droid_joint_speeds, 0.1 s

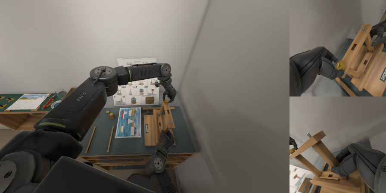R joints -17 2 -44 108 102 62 -13, 407 -26 154, 90 36 -23, 32 -93 -20, 15, tips 13 23 105, 16 50 106, 3 50 105, -11 51 102, -23 46 92. L joints 87 14 -96 62 114 -69 -52, 560 7 261, -7 20 -98, 10 98 20, 9, tips 12 -25 104, 12 -57 105, 5 -38 53, -8 -35 48, -18 -35 43. Torso joints 852. Base. Head 17 46. Camera 132 23 723, 66 20 -72, 29 -96 0

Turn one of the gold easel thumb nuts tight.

[0.00, 0.00, 0.00, 0.00, 0.00, 0.00, 0.00, 0.99, 0.000, 0.000, 0.000, 0.000, 0.000, 0.000, 0.000, 0.000, 0.000, 0.000, 0.000, 0.000, 0.000, 0.000, 0.000, 0.24, 0.36, -0.34, 0.94, -0.60, 0.93, 1.86, 0.87, 0.000, 0.000, 0.000, 0.000, -0.012, 0.001, 0.000, 0.000, 0.000, 0.000, 0.000, 0.000, 0.000, 0.000, 0.000, 0.000, 0.000, 0.000, 0.00, 0.00, 0.00]
